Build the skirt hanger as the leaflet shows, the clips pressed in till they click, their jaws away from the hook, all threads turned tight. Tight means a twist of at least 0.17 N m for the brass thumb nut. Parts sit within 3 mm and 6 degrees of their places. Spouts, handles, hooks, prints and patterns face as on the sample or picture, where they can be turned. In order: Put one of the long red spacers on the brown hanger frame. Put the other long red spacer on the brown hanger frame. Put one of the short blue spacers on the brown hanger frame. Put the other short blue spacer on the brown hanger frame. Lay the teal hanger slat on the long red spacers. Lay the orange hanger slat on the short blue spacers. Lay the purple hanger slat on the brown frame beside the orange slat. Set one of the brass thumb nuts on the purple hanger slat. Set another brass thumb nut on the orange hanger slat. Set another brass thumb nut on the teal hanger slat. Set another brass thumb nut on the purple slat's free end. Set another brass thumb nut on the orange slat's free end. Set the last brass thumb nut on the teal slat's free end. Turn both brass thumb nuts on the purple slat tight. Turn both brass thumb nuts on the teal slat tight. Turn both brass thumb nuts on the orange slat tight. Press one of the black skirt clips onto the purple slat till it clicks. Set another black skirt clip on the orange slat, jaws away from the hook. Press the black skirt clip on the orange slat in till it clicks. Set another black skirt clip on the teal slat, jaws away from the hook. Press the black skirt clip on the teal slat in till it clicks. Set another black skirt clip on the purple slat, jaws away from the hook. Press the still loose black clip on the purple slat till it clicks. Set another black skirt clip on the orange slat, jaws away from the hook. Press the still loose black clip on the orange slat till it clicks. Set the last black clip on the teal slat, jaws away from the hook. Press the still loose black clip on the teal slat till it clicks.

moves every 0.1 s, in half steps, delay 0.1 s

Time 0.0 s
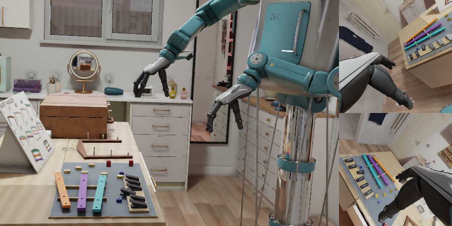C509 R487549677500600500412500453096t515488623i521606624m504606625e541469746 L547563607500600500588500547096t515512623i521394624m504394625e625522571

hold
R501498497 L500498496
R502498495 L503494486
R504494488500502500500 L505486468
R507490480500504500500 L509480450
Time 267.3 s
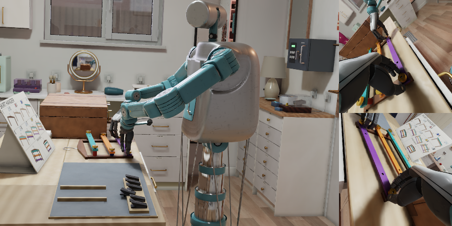C509 R441623836500600500432500427016t515531624i523561625m507563625e514558895 L458622758500600500537500407034t515478625i524429625m507429625e503556677

L503498501500454500500
L503498501501456502500
L503498501501456502500e518526504
L503500501500456500500
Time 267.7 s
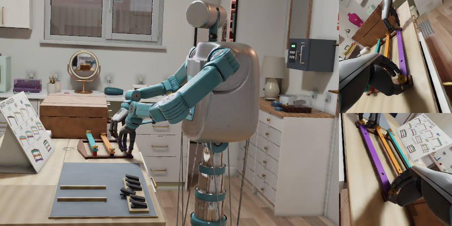C509 R441623836500600500432500427016t515531624i523561625m507563625e514558895 L459622758500600500561500421034t515478625i524429625m507429625e508561677

L501500502500458500500
L503500501500458500500
L503500503500458500500
L503502503500458500500
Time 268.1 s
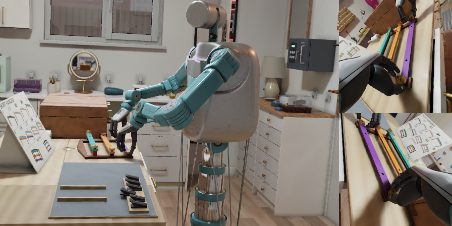C509 R441623836500600500432500427016t515531624i523561625m507563625e514558895 L460622758500600501584500446034t515478625i524429625m507429625e511567679

L503502501498458501500
L503500501499460503500
L503500501501474502500
L502502499500490500500
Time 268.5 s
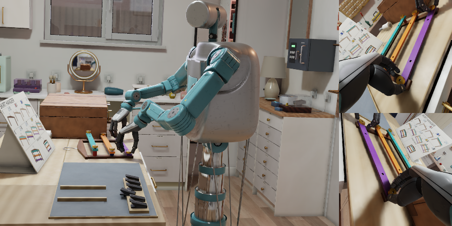C509 R441623836500600500432500427016t515531624i523561625m507563625e514558895 L460622759500600500595500470034t515478625i524429625m507429625e514573684

hold
hold
hold
Lt500494500i500505500m500505500
Lt500489500i500511500m500511500
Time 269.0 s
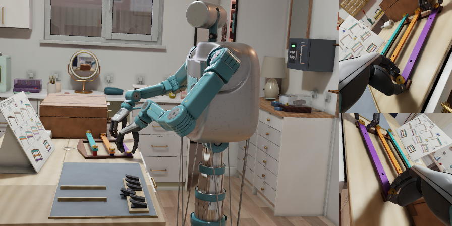C509 R441623836500600500432500427016t515531624i523561625m507563625e514558895 L460622758500600500597500474033t515478625i524429625m507429625e515574685

Lt500495499i499502500m500502500
Lt501491497i499501499m499501499
Lt502486495i499502498m499501497
Lt502485495m500504497
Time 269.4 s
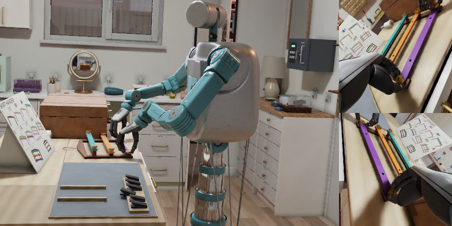C509 R441623836500600500432500427016t515531624i523561625m507563625e514558895 L460622758500600500597500474022t515471624i523434625m506434625e515574685

Lt501486496i499506498m500506498
Lt501488497i499506499
L501498502500502500500
L504498500500508500500t501487497i499507499m500506499
L506500500500512500500t501486496m500507498
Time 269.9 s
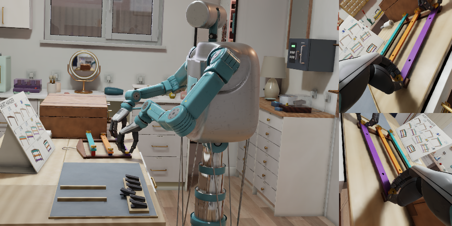C509 R441623836500600500432500427016t515531624i523561625m507563625e514558895 L460622758500600500596500473017t516468623i523436625m506435624e515574685

L508500499500512500500i499508498m500508498
L506500500500510500500i499509497
hold
hold
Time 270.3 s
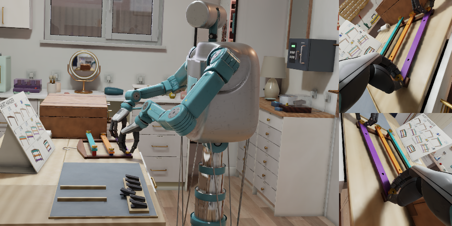C509 R441623836500600500432500427016t515531624i523561625m507563625e514558895 L461622758500600500594500466016t517467623i523435625m506436625e515573683

Rt502517494m499490496 Lt500483494i499511497m500509496
Lt501476490i498514495m499513494
Lt501475489i498515495
L501500502500506500500t500474489m499514494
L501500504500510500500t500475490i498515495
L501502502500512500500
L501502502500512500500
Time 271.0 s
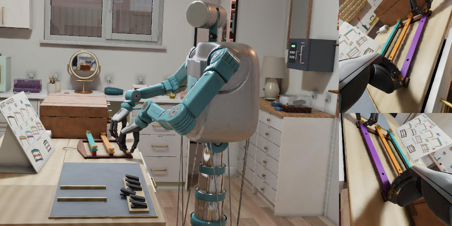C509 R441623836500600500432500427016t515531624i523561625m507563625e514558895 L461622759500600500593500463015t517466623i523436625m505436624e515572683

L501502502500514500500
L501502502500514500500
L503502501502514499500t498475489i499515495
L503502501502514499500e492486490
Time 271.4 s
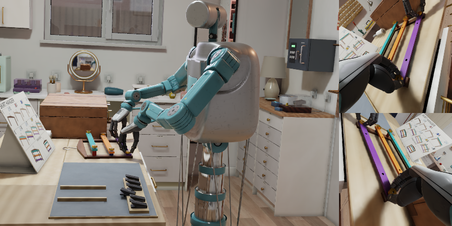C509 R441623836500600500432500427016t515531624i523561625m507563625e514558895 L461622759500600500589500455015t518466623i523436625m505437624e514571681

L501502502500514500500
L501502502500514500500
L501502502500514500500t496475489m501512495
L501502504500514500500
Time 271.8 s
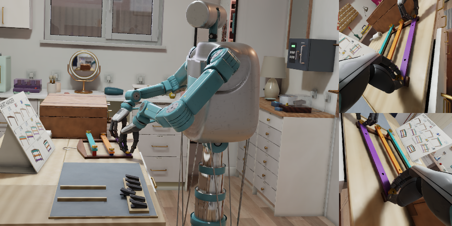C509 R441623836500600500432500427016t515531624i523561625m507563625e514558895 L461622759500600500585500447015t518466623i524436625m505438624e513568679

L501502504500514500500
L503504503502512499500
L504506500502508499500t505478491m500512495
hold
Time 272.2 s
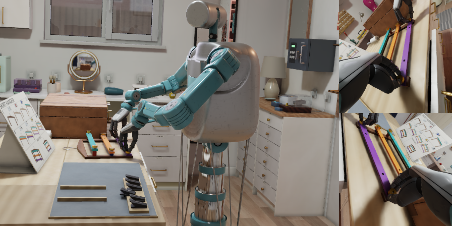C509 R441623836500600500432500427016t515531624i523561625m507563625e514558895 L461621759500600500580500440008t513462621i524438624m506439624e511566678

L503508503
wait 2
Lt504481492i498509498m500509495
Lt503495498i499501500m500502498
Lt502510502i500491502m501492500
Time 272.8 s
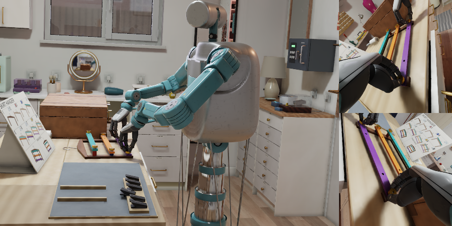C509 R442623836500600500432500427016t515531624i523561625m507563625e514558895 L461621759499600501579501439006t513462622i524441624m505440625e511566678

Lt502516502i500488502m501489501
Lt503518503i501486502m501488502
Lt503520503m500495501
Lt503518502i500498500
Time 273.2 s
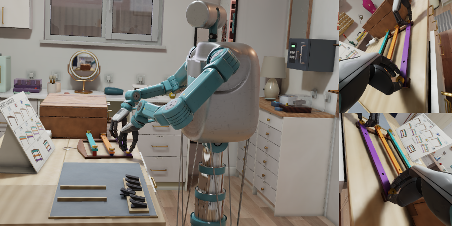C509 R441623836500600500432500427016t515531624i523561625m507563625e514558895 L461622759500600501579500438029t514473624i524429626m506428626e511566678

L499500498t500504500
Lt500497500
L497500499t499495500i500501500
L497502497
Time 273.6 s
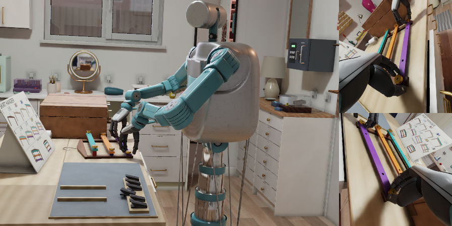C509 R441623836500600500432500427016t515531624i523561625m507563625e514558895 L462622759500600501579501439038t516482624i524428626m506428626e512566678

hold
Lt500499500
Rt503517495i499495499m499490496
hold
Lt500497500i500504500m500503500
Lt500491500i500509500m500509500
Lt500498500i500502500m500501500
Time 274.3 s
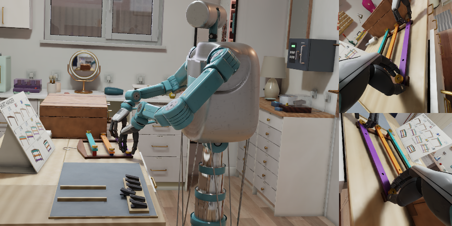C509 R441623836500600500432500427016t515531624i523561625m506563625e514558895 L461622759500600501579501439033t515478625i524429626m506429626e512566678

L500500500t500492498i499504498m500504498
Lt501485496i499508498m500507497
Lt502481495i499511498m500511497
Li499510498m500508498
